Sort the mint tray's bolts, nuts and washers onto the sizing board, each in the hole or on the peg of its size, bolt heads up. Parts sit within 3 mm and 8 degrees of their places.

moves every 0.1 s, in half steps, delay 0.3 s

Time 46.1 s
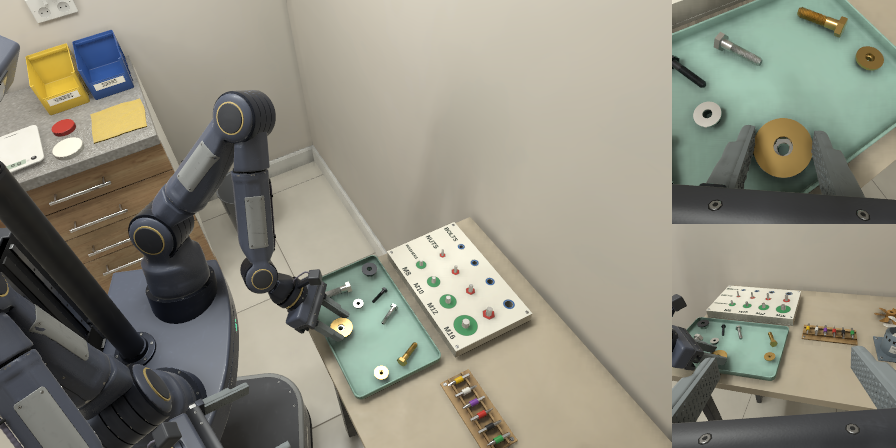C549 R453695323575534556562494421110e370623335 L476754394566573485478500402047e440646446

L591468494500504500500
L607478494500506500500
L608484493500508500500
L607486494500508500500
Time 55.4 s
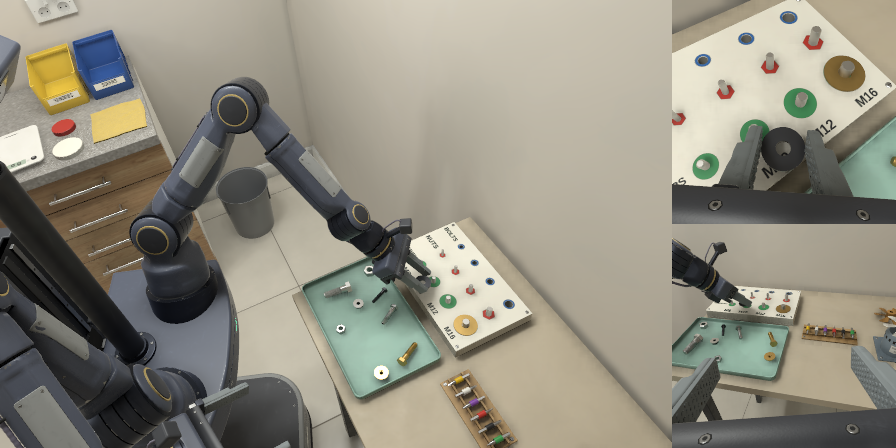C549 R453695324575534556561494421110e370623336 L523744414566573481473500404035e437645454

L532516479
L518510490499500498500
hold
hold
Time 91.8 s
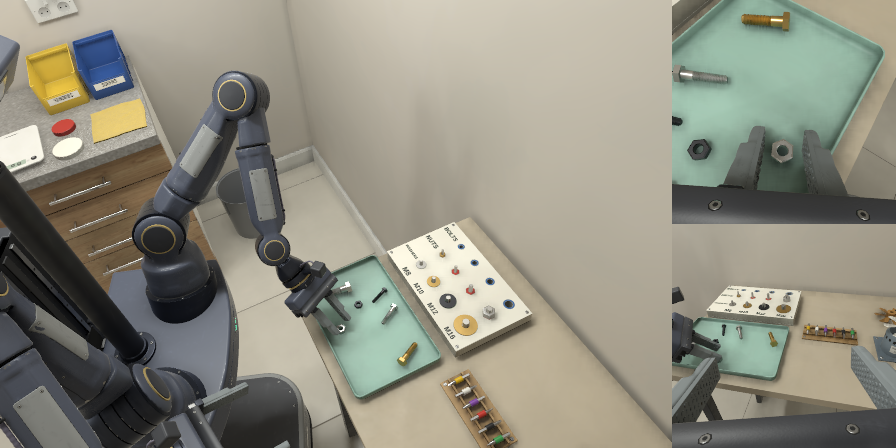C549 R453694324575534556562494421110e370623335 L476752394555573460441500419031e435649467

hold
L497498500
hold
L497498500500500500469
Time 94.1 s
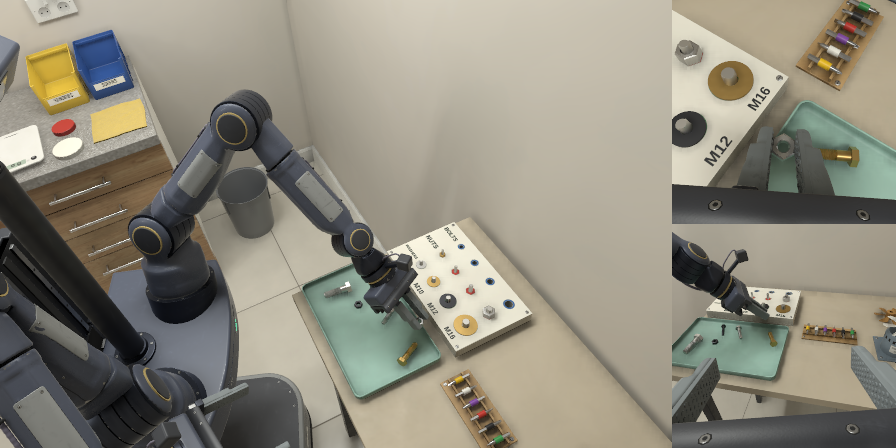C549 R453695323575534556562494421110e370623335 L518744389555573459441500419018e440645440

L569498567499498498500
L553512554
L530514535
L510506515502498499500
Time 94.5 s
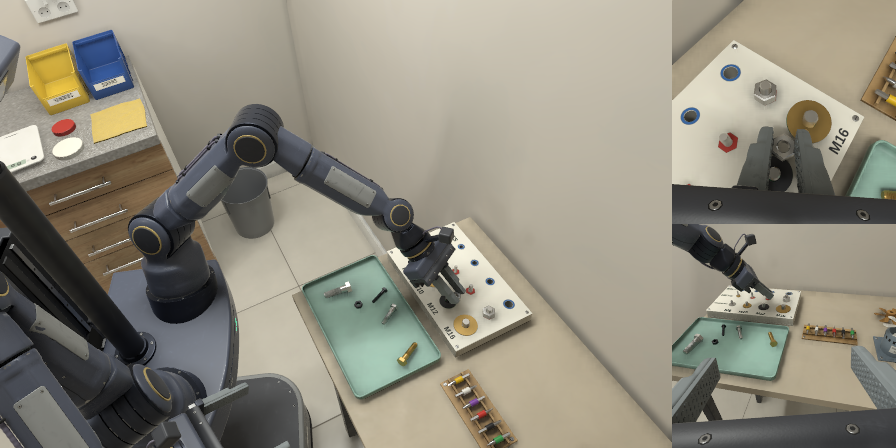C549 R453694324575534556562494421110e370623335 L541741403555573460442500419018e446651436

hold
hold
hold
L498500501
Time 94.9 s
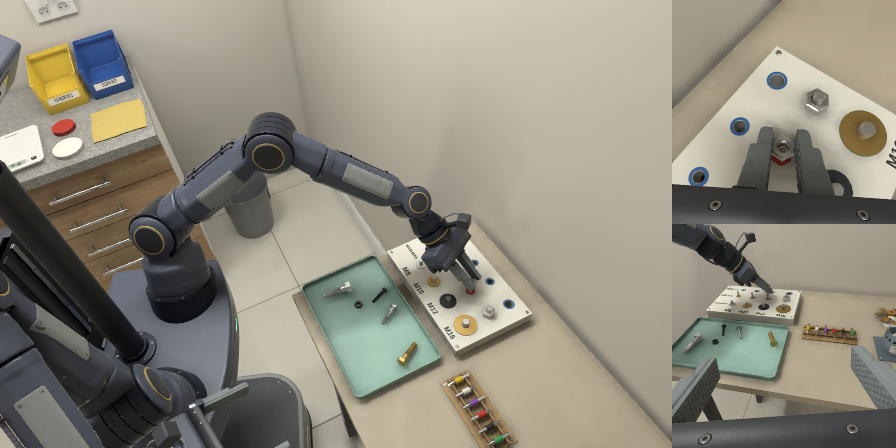C549 R453695324575534556562494421110e370623335 L549743411556573460443500418018e451657439

L500502500
L499504498
L497508500
L497510500
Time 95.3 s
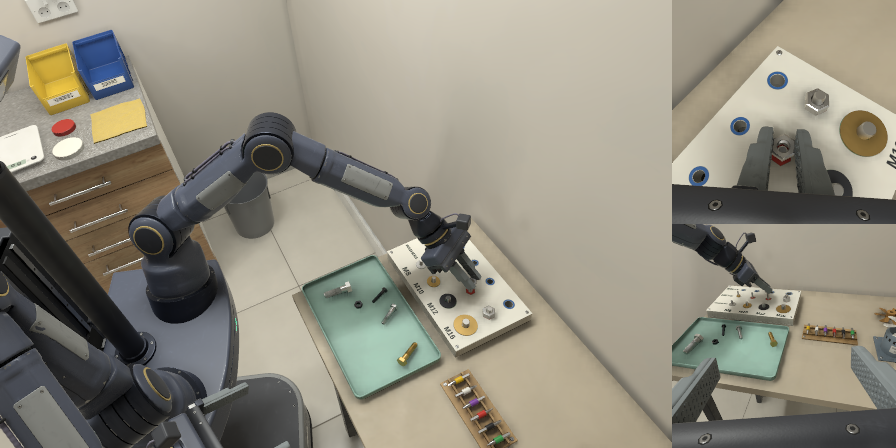C549 R453694324575534556562494421110e370623335 L549744411556573461443500418018e451657438

L498510501
L499510498
L499514498
L500510500
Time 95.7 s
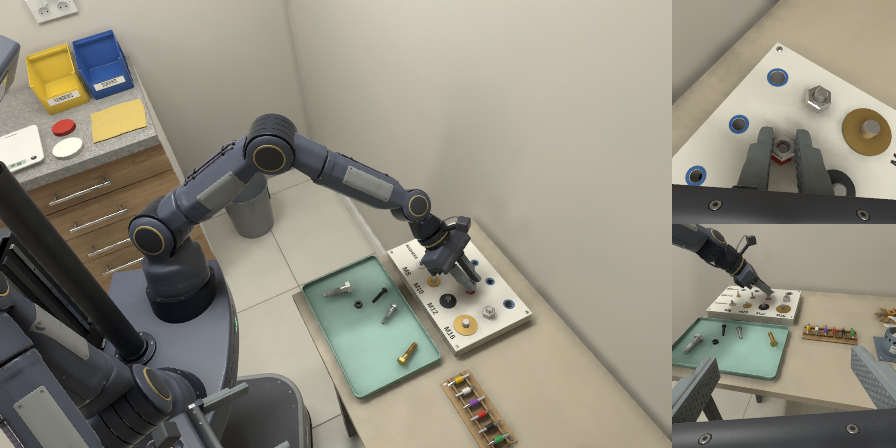C549 R453694324575534556562494421110e370623335 L549745411556573461443500418018e451658439

L499510498
L499510498
L499510498
L499506498
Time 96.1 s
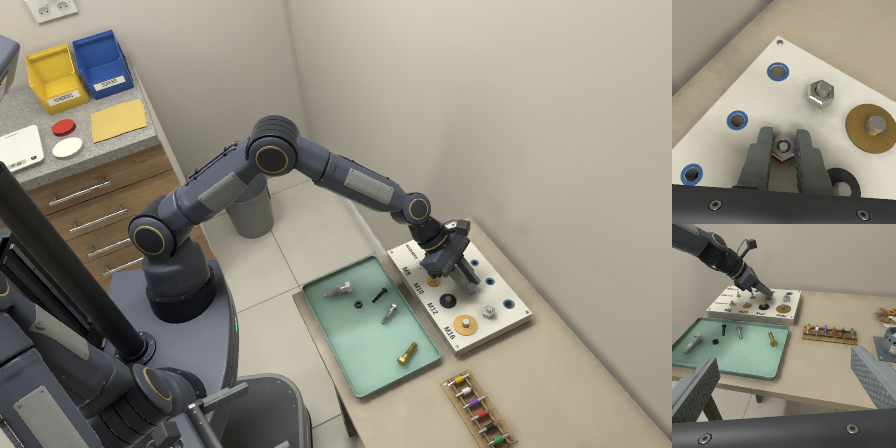C549 R453694324575534556562494421110e370623335 L549748411556573461443500418018e452660439

L499502498
hold
hold
hold
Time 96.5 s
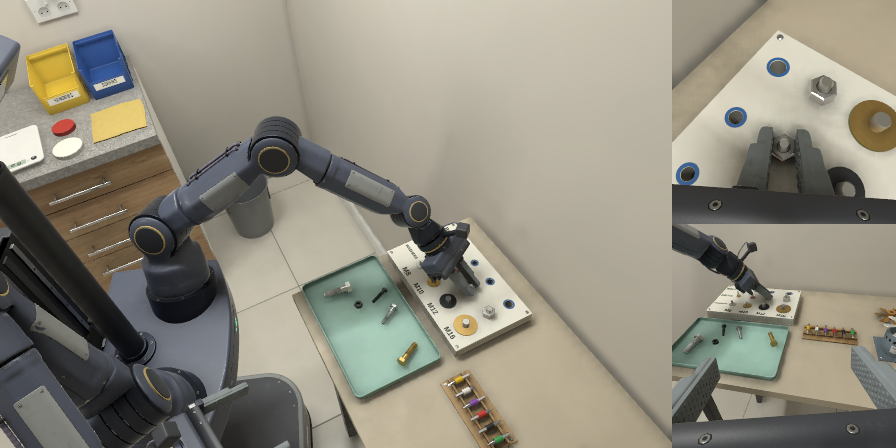C549 R453694324575534556562494421110e370623335 L549750411556573461443500418018e453661440

L499498498500500500511
hold
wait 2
L498498501
hold
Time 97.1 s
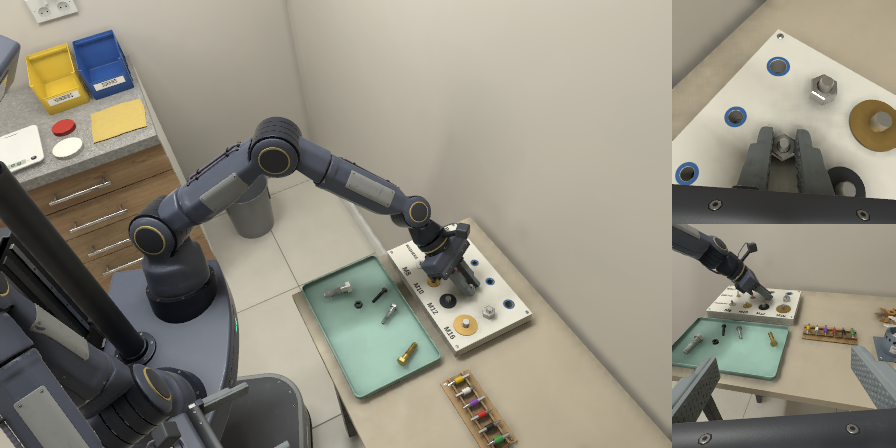C549 R453694324575534556562494421110e370623335 L549750411556573462443500418020e453661440

L494484502
L484460500499498498500
L459450499499490498500
L425462500500480500500
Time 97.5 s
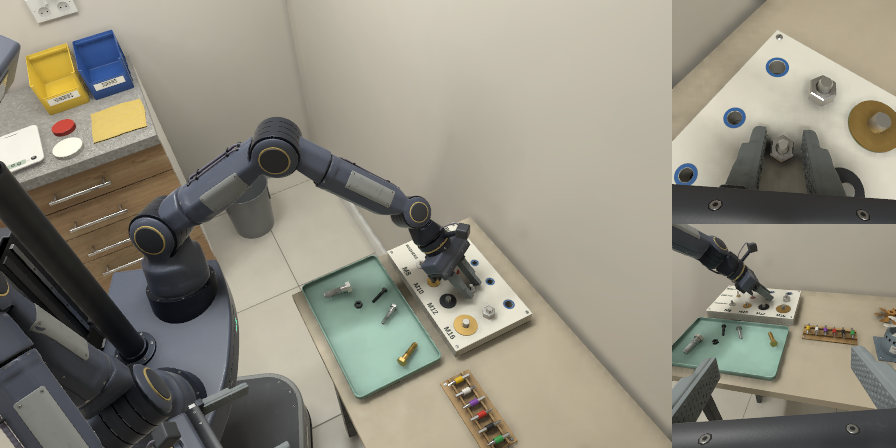C549 R453695324575534556562494421110e370623335 L549750411556573461443500418029e453661440

L402478498500472500500
L397492501500466500500
L394500500500464500500
L394500500500464500500
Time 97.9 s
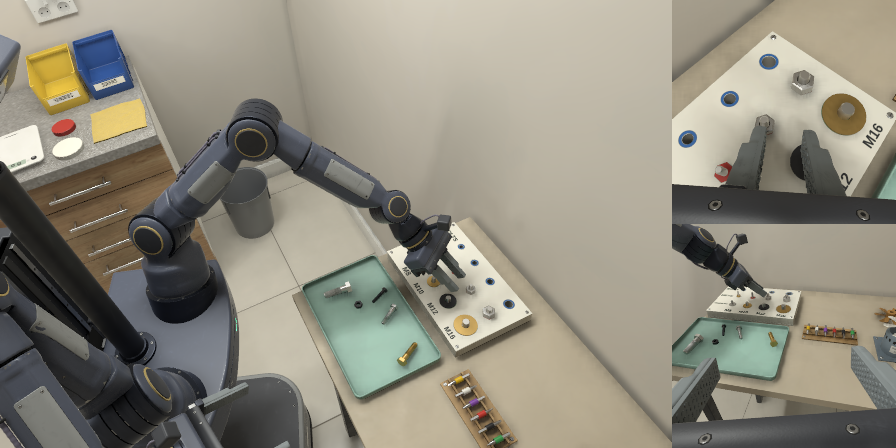C549 R453694324575534556562494421110e370623335 L538741411560573467452500412029e445650440

L397500501500462500500e459468504
L394502500498462501500
L391508497498464501500
L394518500501466502500
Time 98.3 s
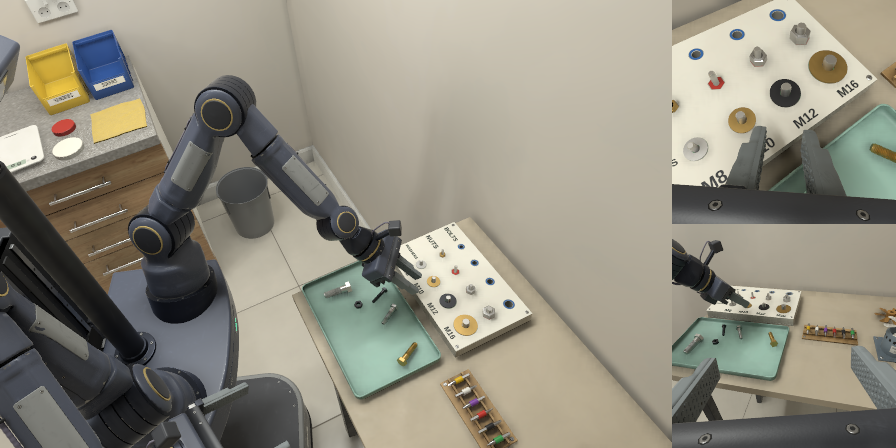C549 R453694324575534556562494421110e370623335 L515741411567572484477500403029e433640446

L409528500501472502500
L438538499500482500500
L466534498500490500500
L486516499
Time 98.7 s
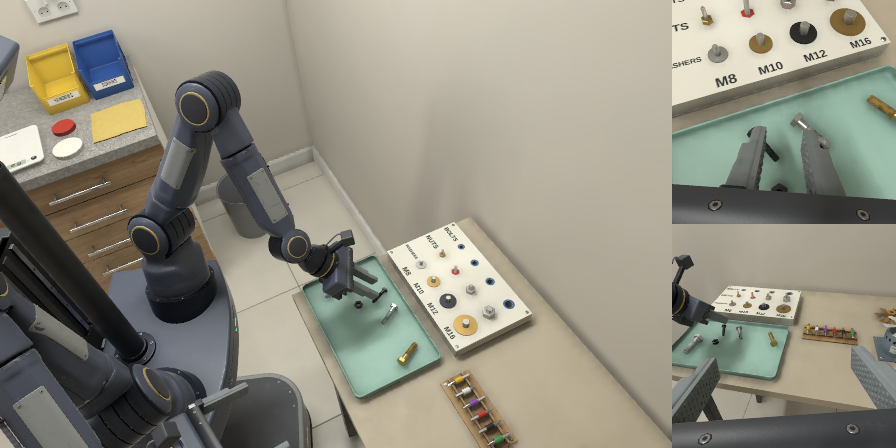C549 R453694324575534556562494421110e370623335 L493743411569573502503500400029e427635444

hold
hold
hold
hold
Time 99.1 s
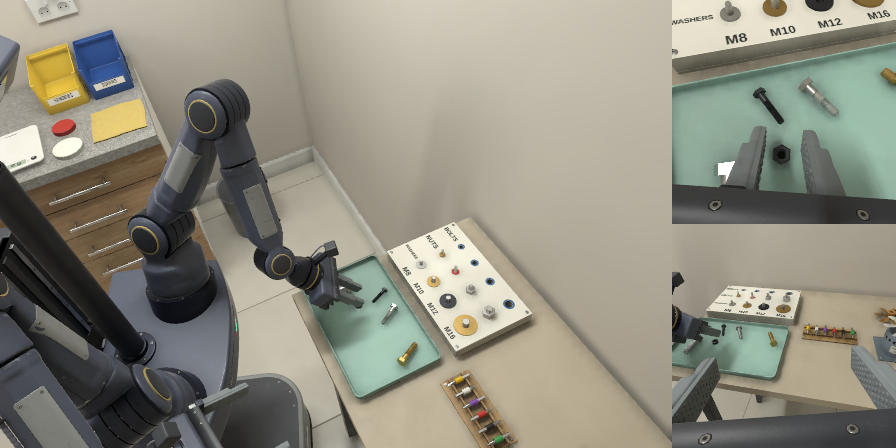C549 R453694323575534556562494421110e370623335 L486749411569573506509500400029e431637440

L500500503
hold
L498500501
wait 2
L499514498500500500497
L497530497
L496534498
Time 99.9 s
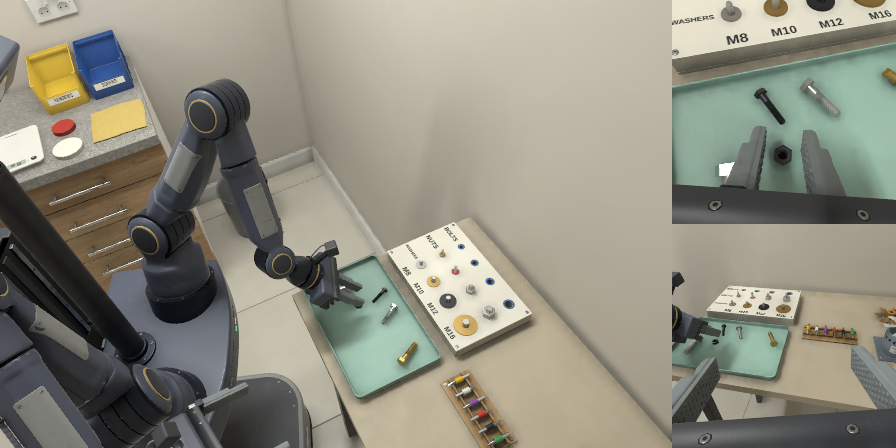C549 R453694324575534556562494421110e370623335 L486749411568573506509500400029e431637441

L497530500
L498518501
hold
hold
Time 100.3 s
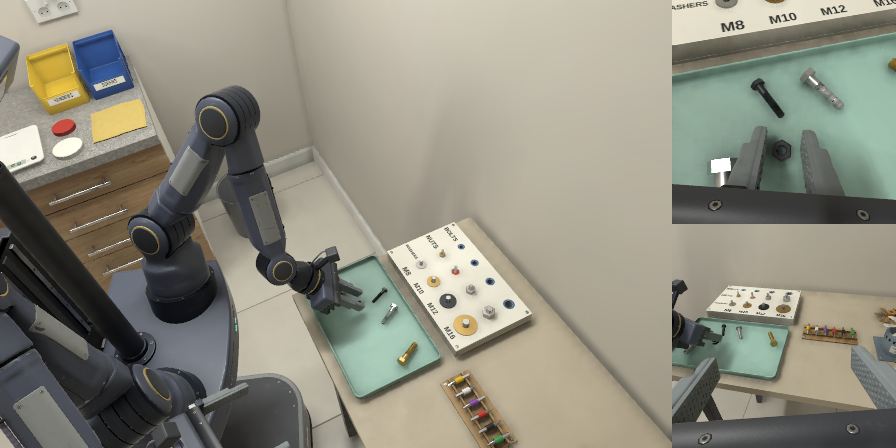C549 R453695323575534556562494421110e370623335 L486753410568573506509500400028e436641439

hold
hold
L497500500500502500474
hold
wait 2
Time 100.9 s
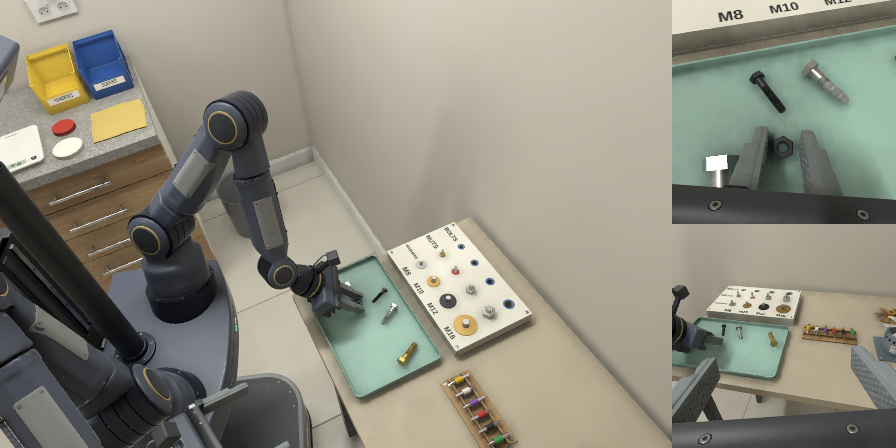C549 R453694323575534556562494421110e370623335 L486756410568573506509500400026e438643439

hold
hold
L504486502
L512462505500502500500
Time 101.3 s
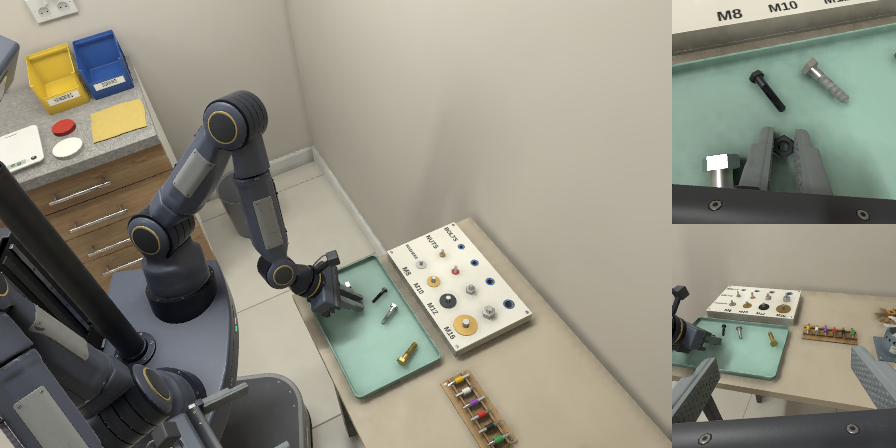C549 R453695323575534556562494421110e370623335 L486756410568573506508500400016e438643439

L533452511500510500500
L564458518500522500500e468480533
L588468524499530498500e483494539
L593478524499534498500e499508541
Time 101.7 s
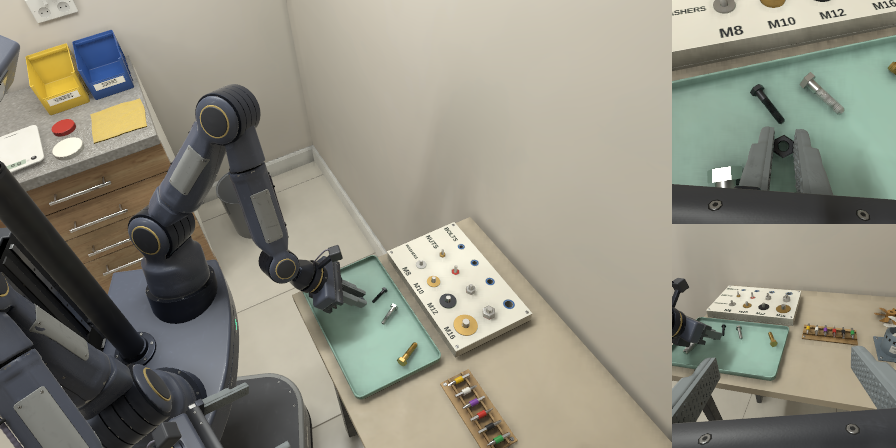C549 R453695323575534556562494421110e370623335 L488751411568573505507500400016e435640440

L588482524500536500500e510516542
L585484524500538500500e514522541
L584484522499536498500
L588484524499536498500
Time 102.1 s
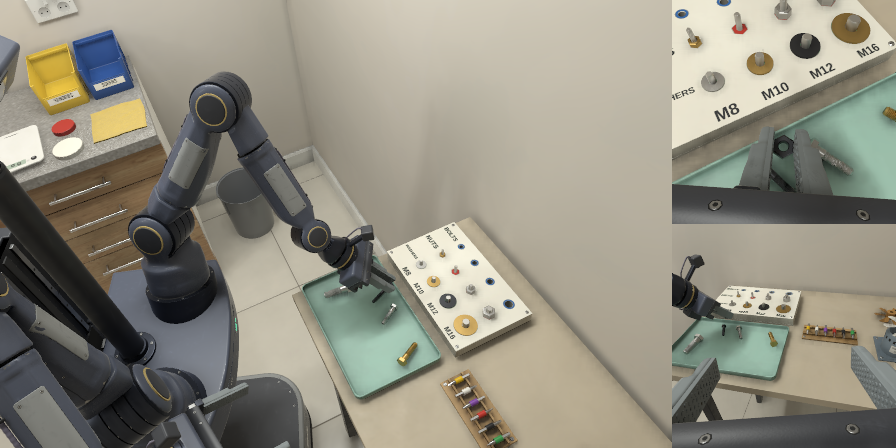C549 R453695324575534556562494421110e370623335 L507746415568573489484500401016e431638448

L588484524500536500500
L588486524500534500500
L581494522499526498500
L560508517499516498500
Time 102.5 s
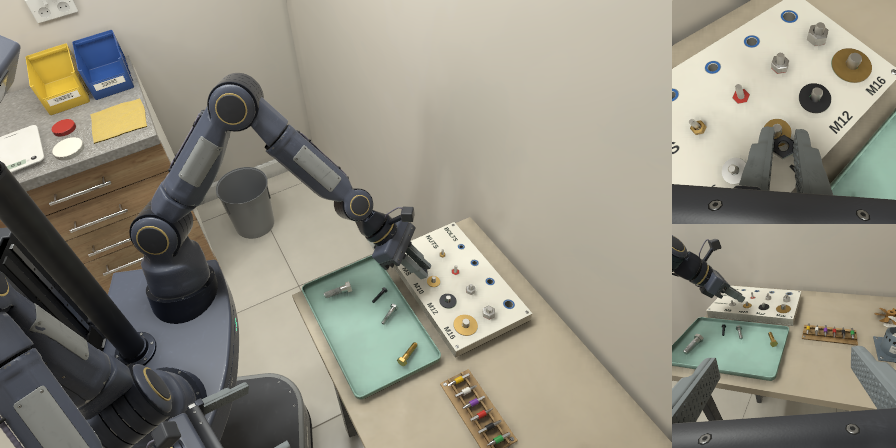C549 R453694324575534556562494421110e370623335 L526743421562573471458500409016e436644455

L536512511500508497500
L514506504
L502500499500500500500
hold
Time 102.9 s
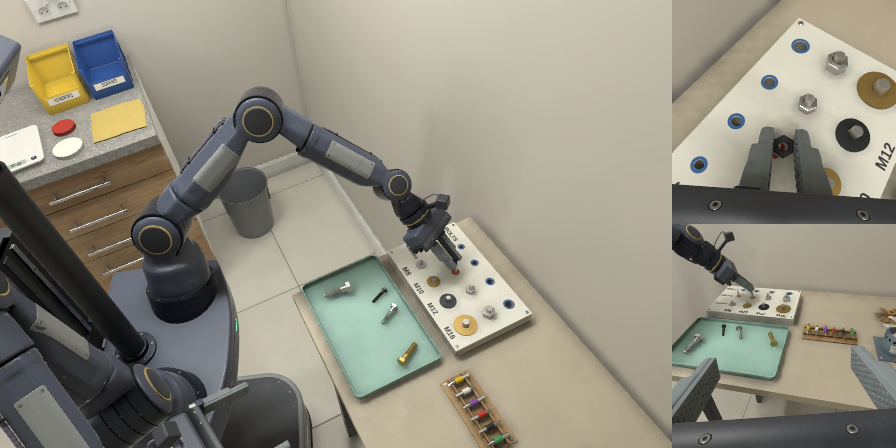C549 R453694324575534556562494421110e370623336 L542743425556573461443500418016e444654458

hold
hold
L497500500
L496504498
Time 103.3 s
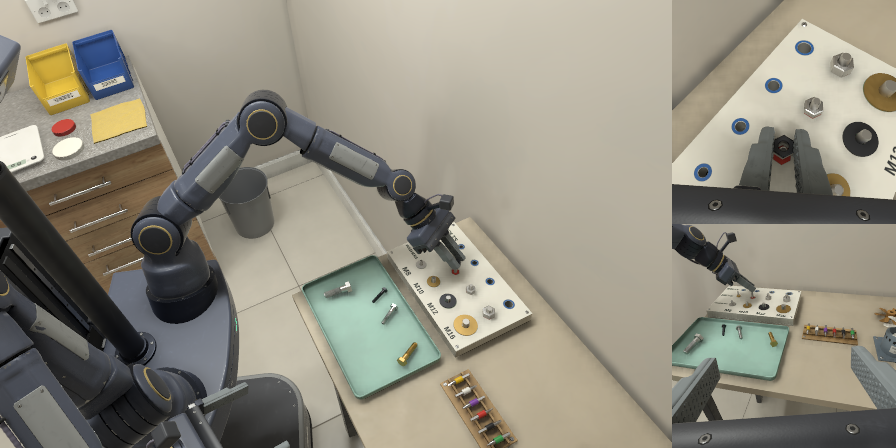C549 R453694324575534556562494421110e370623336 L543744425556573461443500418016e446656458

L496508498
L499508498
L500508500
L498510501
L499512498
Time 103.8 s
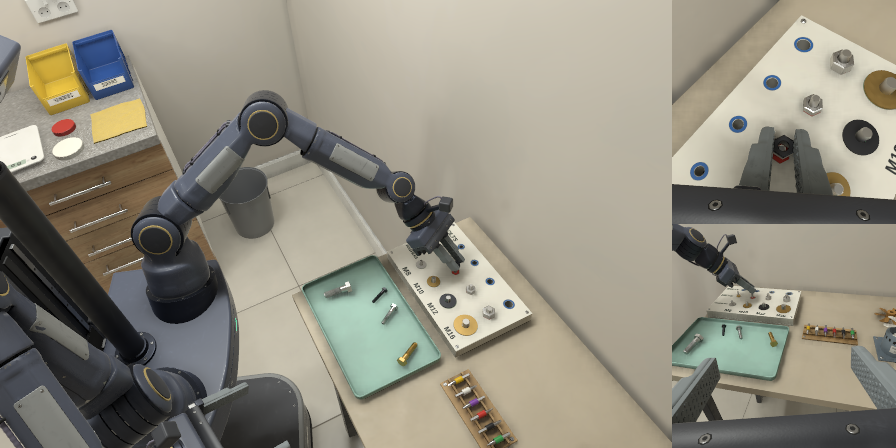C549 R453694324575534556562494421110e370623336 L543745425556573460443500418016e446657458

L499510498
L499508498
L499510498
L499510498
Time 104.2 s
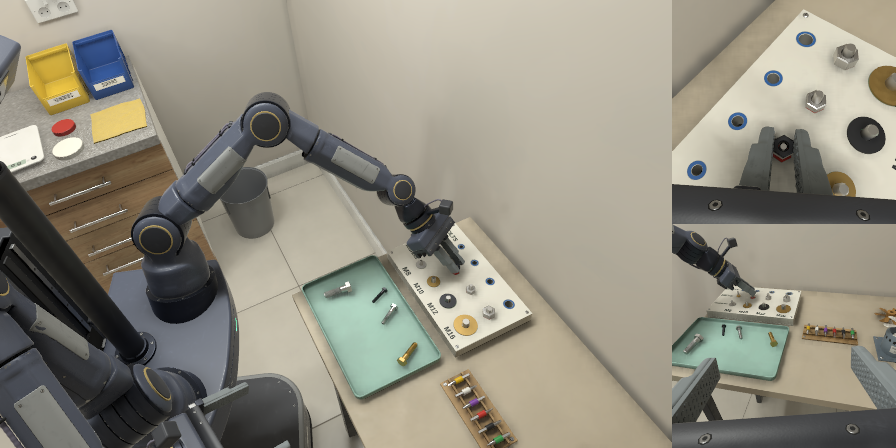C549 R453694324575534556562494421110e370623336 L543747425556573461443500418016e447658459

L499508498
hold
hold
hold
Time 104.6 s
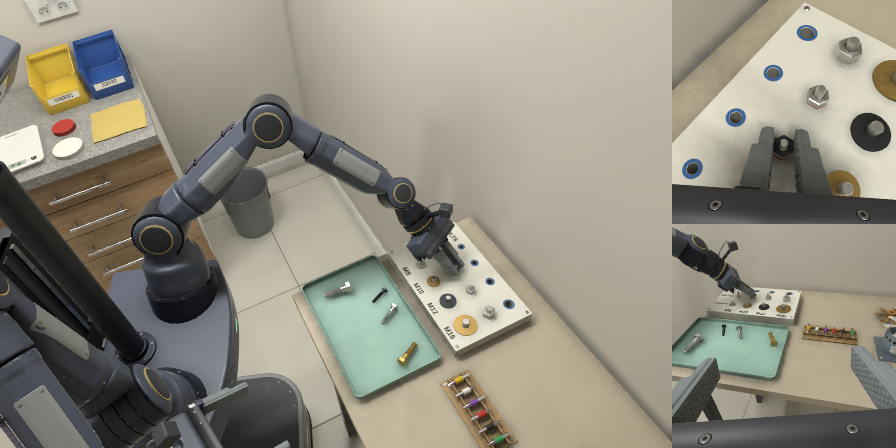C549 R453694324575534556562494421110e370623336 L543750425556573461443500418016e448660459

L499498498500500500516
hold
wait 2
L498498501
hold
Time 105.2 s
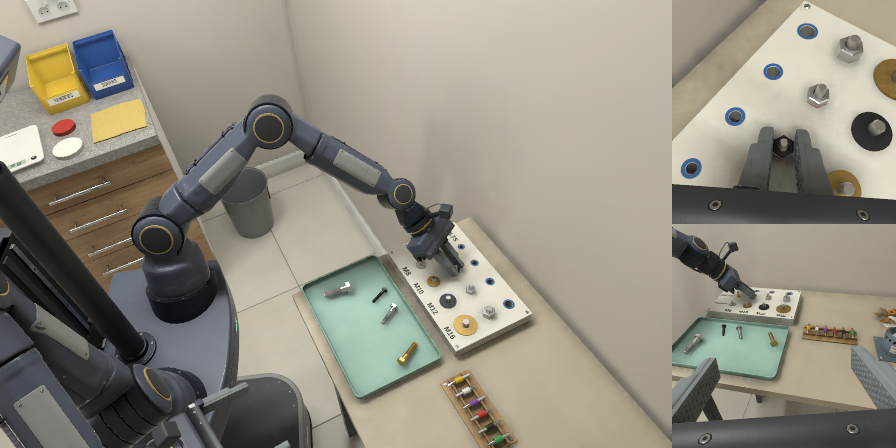C549 R453694324575534556562494421110e370623336 L543750425556573461443500418017e448660459

L494486500499502498500
L489462496499508498500
L478454490500522500500
L463462479500540500500
L452478476500550500500
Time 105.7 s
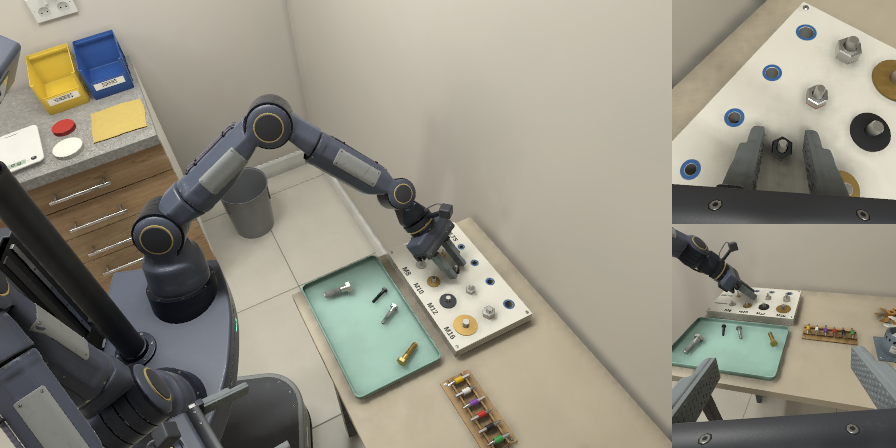C549 R453695324575534556562494421110e370623336 L543749424556572460442500418032e448660459

L449488476500556500500
L451496474497558500500
L452498476497558500500
L453500477500556500500e518532511
